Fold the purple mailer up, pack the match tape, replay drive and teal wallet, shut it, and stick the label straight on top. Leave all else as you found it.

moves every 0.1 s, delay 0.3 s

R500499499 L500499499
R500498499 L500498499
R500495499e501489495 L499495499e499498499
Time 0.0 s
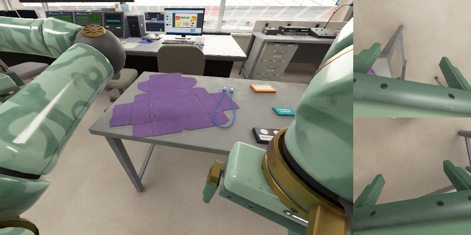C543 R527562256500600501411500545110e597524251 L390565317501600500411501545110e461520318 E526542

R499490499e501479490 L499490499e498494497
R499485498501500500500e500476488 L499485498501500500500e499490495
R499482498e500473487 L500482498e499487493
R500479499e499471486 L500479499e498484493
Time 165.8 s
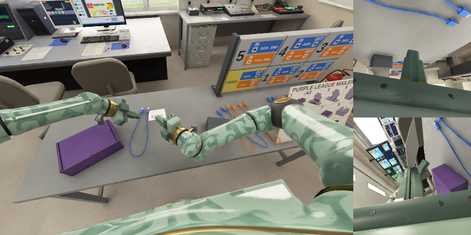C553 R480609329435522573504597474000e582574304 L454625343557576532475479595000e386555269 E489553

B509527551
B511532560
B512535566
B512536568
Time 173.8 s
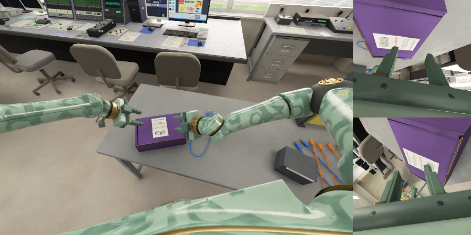C553 R502619330440561551513571431050e599557303 L456620337556576532475479594051e385549270 E489553

R517494504 L483494497
hold
hold
hold
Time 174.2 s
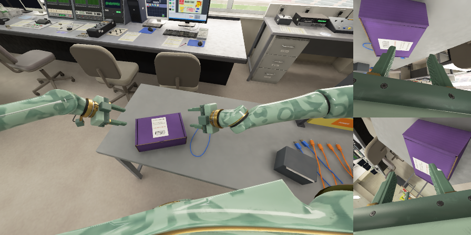C553 R518613333440561551513571431060e615548293 L441614334557576532475479595060e375547258 E489553

hold
hold
hold
hold
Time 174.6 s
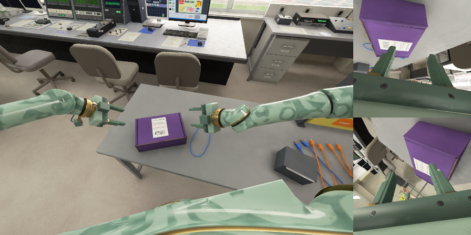C553 R518613333440561551513571431060e615548292 L440614334557576532475479595060e375547258 E489553

hold
hold
hold
hold
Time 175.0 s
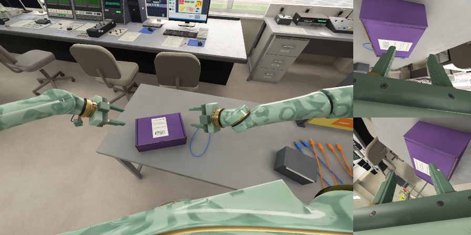C553 R518613333440561551513571431060e615548292 L441614334557576532475479595060e375547258 E489553

hold
hold
hold
hold
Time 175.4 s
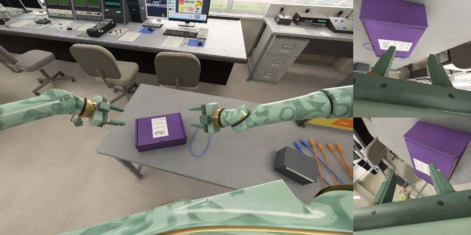C553 R518613333440561551513571431060e615548292 L441614334557576532475479595060e375547258 E489553

done
